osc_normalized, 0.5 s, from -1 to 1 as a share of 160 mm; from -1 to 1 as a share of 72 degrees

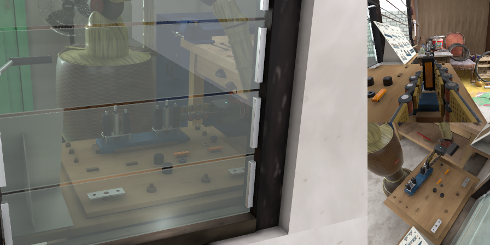R 485 101 92, -2 -100 1, -100 2 0, 22. Base. Camera 1772 -566 596, -83 43 -34, 45 89 2

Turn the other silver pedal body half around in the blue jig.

[0.006, 0.190, 0.177, 0.058, 0.002, -0.003, 0.66, 0.000, 0.000, 0.000]
